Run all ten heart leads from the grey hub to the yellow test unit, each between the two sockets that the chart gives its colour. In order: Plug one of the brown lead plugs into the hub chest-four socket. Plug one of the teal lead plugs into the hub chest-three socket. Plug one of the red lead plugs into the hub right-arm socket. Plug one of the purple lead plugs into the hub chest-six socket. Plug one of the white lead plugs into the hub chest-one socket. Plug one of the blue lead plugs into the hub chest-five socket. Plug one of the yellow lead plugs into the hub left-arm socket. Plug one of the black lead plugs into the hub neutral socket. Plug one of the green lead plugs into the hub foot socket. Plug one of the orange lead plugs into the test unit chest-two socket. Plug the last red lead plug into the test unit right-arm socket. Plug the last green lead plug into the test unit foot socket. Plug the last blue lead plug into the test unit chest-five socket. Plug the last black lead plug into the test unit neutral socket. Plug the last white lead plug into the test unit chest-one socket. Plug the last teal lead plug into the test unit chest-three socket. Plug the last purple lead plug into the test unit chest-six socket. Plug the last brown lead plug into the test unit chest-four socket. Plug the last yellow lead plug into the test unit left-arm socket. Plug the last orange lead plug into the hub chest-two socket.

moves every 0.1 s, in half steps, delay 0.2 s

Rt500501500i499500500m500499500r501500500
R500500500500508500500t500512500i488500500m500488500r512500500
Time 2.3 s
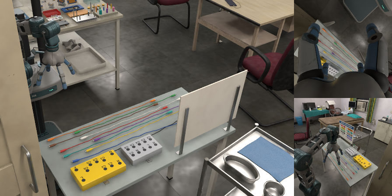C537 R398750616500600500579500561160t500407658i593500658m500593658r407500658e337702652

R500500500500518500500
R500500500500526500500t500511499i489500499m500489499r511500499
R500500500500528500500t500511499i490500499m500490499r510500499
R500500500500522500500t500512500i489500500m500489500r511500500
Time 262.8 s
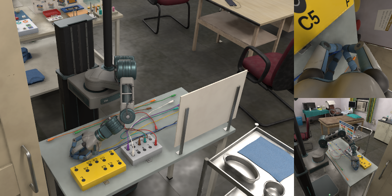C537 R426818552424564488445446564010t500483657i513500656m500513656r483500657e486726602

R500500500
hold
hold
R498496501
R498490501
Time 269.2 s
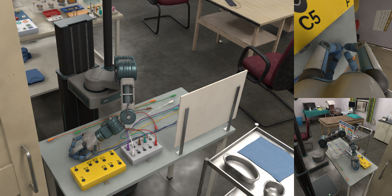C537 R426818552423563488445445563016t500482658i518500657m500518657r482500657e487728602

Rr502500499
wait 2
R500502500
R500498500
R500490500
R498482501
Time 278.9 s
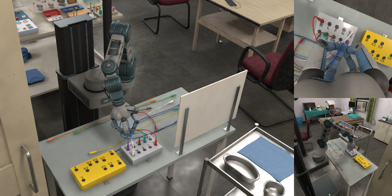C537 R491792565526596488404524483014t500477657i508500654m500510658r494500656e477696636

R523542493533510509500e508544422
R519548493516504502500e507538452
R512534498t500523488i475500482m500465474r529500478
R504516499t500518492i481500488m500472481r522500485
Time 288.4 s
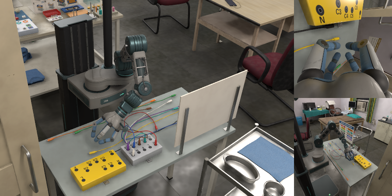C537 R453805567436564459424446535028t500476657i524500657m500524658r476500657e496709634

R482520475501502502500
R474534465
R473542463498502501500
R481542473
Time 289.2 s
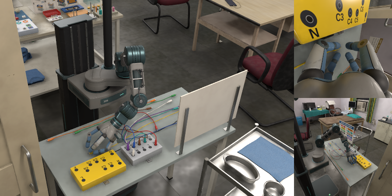C537 R447816559434564460425445537028t500476657i524500657m500524658r476500657e495717622

R500506500t500505500i496500500m500495500r505500500
R500506500
R500508500t500504500i495500500m500494499
Rt500503500i495500500m500495499r498500500
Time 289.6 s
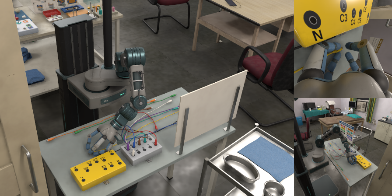C537 R447818559434564459425445536023t500480657i522500657m500522658r479500657e495719620

R498508501t500501500i499500500m500499500r501500500
Rt500502499i497500498m500496498r503500499
hold
Rr503500499
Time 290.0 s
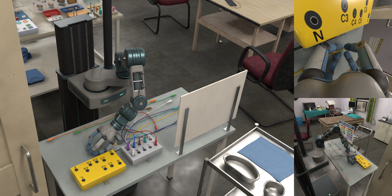C537 R447818559434563459425445536016t500482657i518500657m500517657r482500656e495719620

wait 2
R501502502
R501498502
R500490500
R498482501
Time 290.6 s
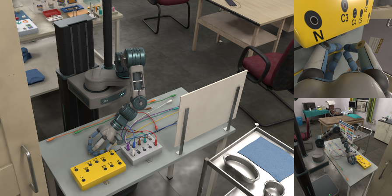C537 R447818559434564459424446536013t500482657i516500655m500514655r482500656e495719620

R498470501
R500466500
R500476500
hold
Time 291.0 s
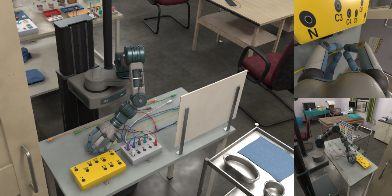C537 R447814559435564459424446536013t500482657i516500655m500514655r482500657e495717622

R500498500
hold
hold
R502480499504492499500
R506458498506482498500
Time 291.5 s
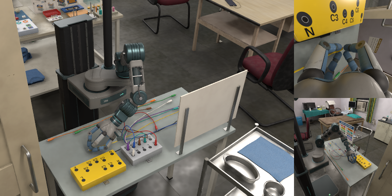C537 R447812559434564459424445536013t500482657i516500655m500514655r482500657e494715624

R509444496507468495500
R517444494509458495500
R522448490509452495500
R525456488507450495500
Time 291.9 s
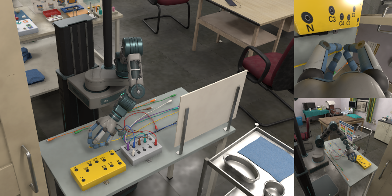C537 R449805558441566454420446525013t500482657i516500655m500514655r482500657e491707630

R529464487503450497500
R533470485501450497500t500503499i498500500m500499500r505500498
R537476486499450498500i498500499m500498499
R540484487497450497500t500504498i498500499r506500497
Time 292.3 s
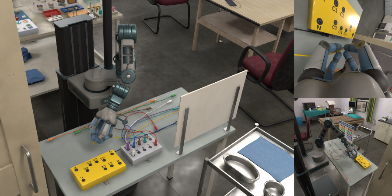C537 R455795556462570440415447493013t500482657i516500655m500514655r482500657e484698643

R545498489495450498500i498500499m500498499
R546512491493452498500r506500498
R544538498490456497500e469518475
R538560509490462497500
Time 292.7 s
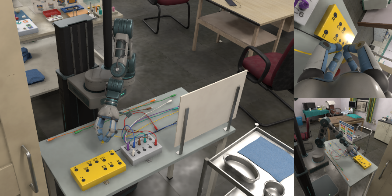C537 R464792553486569429423448464011t500483657i514500655m500512655r482500656e479695648

R522566519493476498500
R510560520497490497500
R503544514t500503499i501500501m500501501r505500498
R500526506t500502499i502500501m500502501r503500498
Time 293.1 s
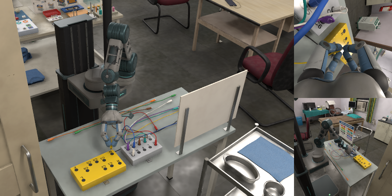C537 R472802554505564424434445449010t500483657i513500654m500512654r482500657e473699642

hold
R500504500
hold
hold
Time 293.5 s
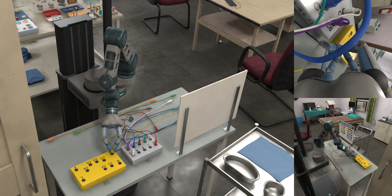C537 R472808555507564423434446448012t500482657i515500655m500513655r482500657e471702637

hold
R499500498t500503499i499500499m500499499r505500498
R500500496m500498499
Rt500501499i501500500m500501500r503500498
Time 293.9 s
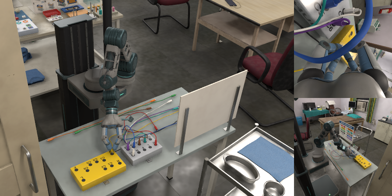C537 R472808556507564423434446448012t500482657i515500655m500514655r482500657e471702637

Rt500498500i505500502m500506502r499500500
Rt500495501i508500503m500510503r496500501
Rr495500501
Rt500496501
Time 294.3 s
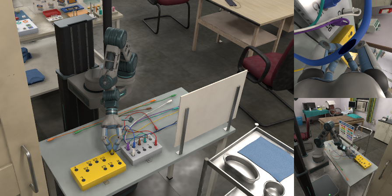C537 R472808555507564424434446448014t500481657i516500655m500514655r481500657e471702637

Rt500499500
R500508506
R498514511t500506500i495500500m500495500r503500501
R499518513
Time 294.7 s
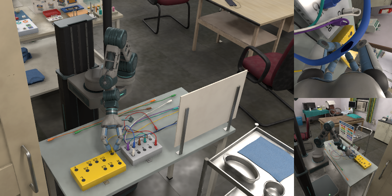C537 R472808555507564423434446448026t500477658i522500657m500522657r479500657e471702637

R500518511t500500499i495500500m500495500r501500502
R501516508t500499499i495500500m500495500r501500502
R503516507i495500500m500495500r501500502
R507512506504500499500i495500500m500495500r500500503
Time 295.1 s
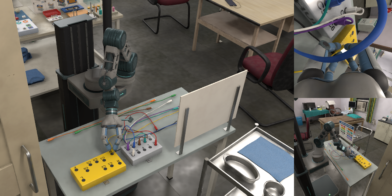C537 R472809556507563423434445449021t500478659i518500658m500518658r486500655e470703636

R507510508i495500500m500495500r500500503
R508510510i494500500m500494500r501500502
R506506510i499500500m500493500r502500502
R504500511i499500499m500492499r502500502
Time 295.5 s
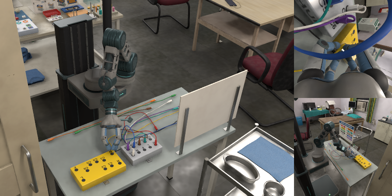C537 R471810557506563423434445449019t500475659i513500658m500514658r491500656e470703636

R502490512t500505498i493500497m500494497r501500500
R502474510t500509496i487500494m500488492r506500495
R498462505t500513494i484500491m500483489r512500491
R499472503t500509496i491500495m500488493r508500495
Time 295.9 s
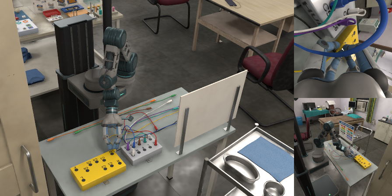C537 R472809559507564424434446448019t500475659i512500658m500512660r491500658e470702639

Ri490500495m500487493
Rt500509497i490500495m500486493r509500495
hold
Rm500486492
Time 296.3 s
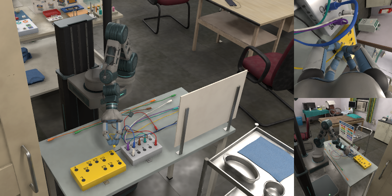C537 R472804560507564424434446448017t500476658i508500657m500512659r491500657e472699643

hold
R504486500504500494500t500514494i483500490m500480488r516500491
R516460502511502485500t500519490i476500483m500472481r523500484
R532444505519506476500t500520490i475500483m500471481r524500484
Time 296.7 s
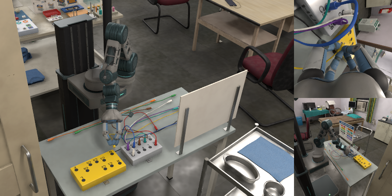C537 R472804560507564424434446448017t500476658i508500657m500512659r491500657e472699643

R552446506529508470500t500520490i474500482m500470480r525500483
R562458506538510470500t500522488i472500479m500467476r528500479
R564468505544510475500t500525486i469500476m500464473r531500476
R560478507549510481500i467500474m500463471r533500474
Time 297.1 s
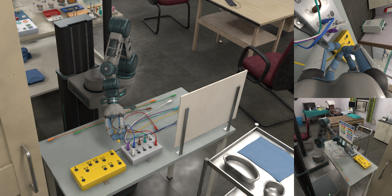C537 R479795561515572432425464445015t500477658i507500656m500511658r492500657e476694651

R556486506551510489500
R553492503552512495500t500525486
R550496502552512501500
R549498500552512506500
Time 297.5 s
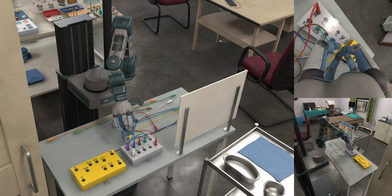C537 R491790563522588457417494444014t500477657i507500656m500511658r492500656e479693650

R549502498551510510500
R549508498550510513500
R546514497550510517500
R548522497548510518500
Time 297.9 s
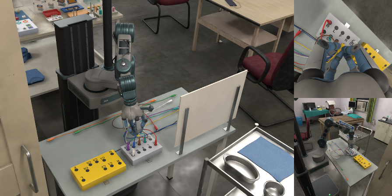C537 R501790564516598490412510453014t500478657i507500656m500511658r492500656e483696636

R552532497544510520500
R545542495532506517500
R534550493516502509500
R521544494t500523488i471500478m500466475r530500478
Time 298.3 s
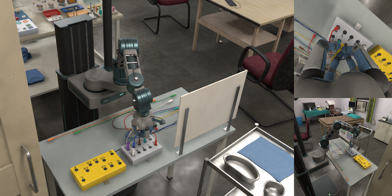C537 R511794565504597523408512464014t500478657i507500656m500511658r492500656e488706614

R509524496t500520490i475500483m500471480r525500483
R504508499t500519491i477500484m500472481r524500484
hold
Rr524500484
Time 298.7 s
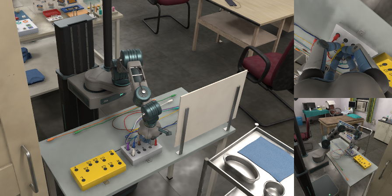C537 R516802564500595530407511465014t500477657i507500656m500511658r492500656e492713605

hold
hold
hold
hold
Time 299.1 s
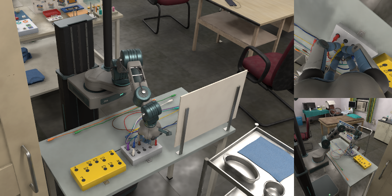C537 R516802564500595530407511465015t500477658i507500656m500511658r492500657e492713605

hold
R498502494
R496506491
R496512491
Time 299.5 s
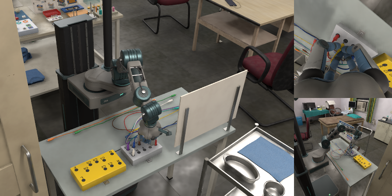C537 R516802564500595530407511465015t500477658i507500656m500511658r492500657e492713605

R501516497
R503512503e506510504
R505506507
R505500509
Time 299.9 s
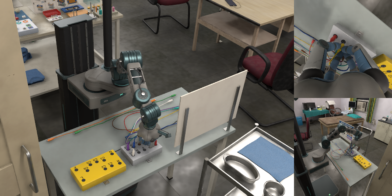C537 R516804562500595530407511465015t500477658i507500656m500511658r492500657e492714604

R508498510
R503496503
R497492497
R493486494
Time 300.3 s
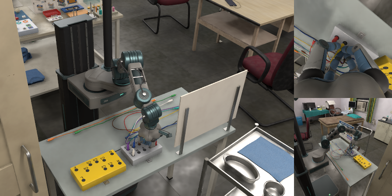C537 R517805564500595530407511465015t500477658i507500656m500511658r492500657e493715605

R495484493
R499490496
hold
hold
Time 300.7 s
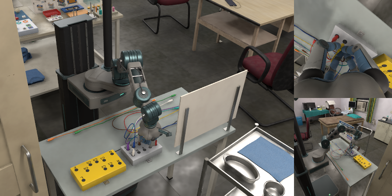C537 R516802563500595530407511465015t500477658i507500656m500511658r492500657e492714605

hold
hold
R500508500t500520490i474500482m500470479r526500482
R500518500t500522488i473500480m500468477r528500480
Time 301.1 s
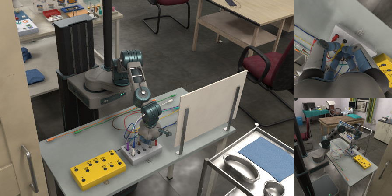C537 R516802563500595530407511465015t500477658i507500656m500511658r492500657e492714605

R500520500i472500480
R500516500
R500512494
R500512489t500524487i469500476m500464473r532500476
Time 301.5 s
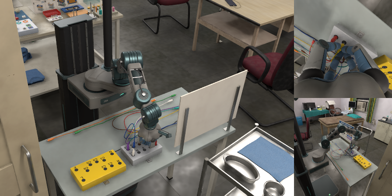C537 R516805563500595530407511465014t500477657i507500656m500511658r492500656e492715604

R500516489t500527485i466500472m500461469r535500472
R500520494t500529482i463500468m500458464r538500468
R499524496
R499528498
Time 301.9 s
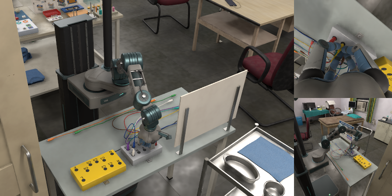C537 R517806562500595530407512465014t500478657i506500656m500511658r492500656e492716603

hold
hold
hold
hold
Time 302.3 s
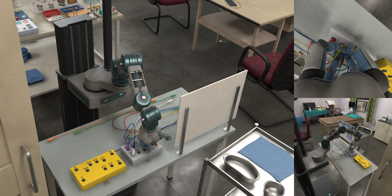C537 R517808562501595530407512465013t500478656i506500656m500511658r492500656e492717602

hold
hold
hold
R503510501r537500468
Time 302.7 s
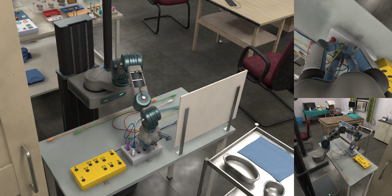C537 R517808562501595530407512465013t500478656i506500656m500511658r492500656e492717602

R508502503t500523488i472500477m500467474r529500477
R511498506t500512496i493500493m500488490r508500493
R511494506t500501500i514500501m500509498r488500500
R508482505496500500500t500492500i525500502m500519499r476500501
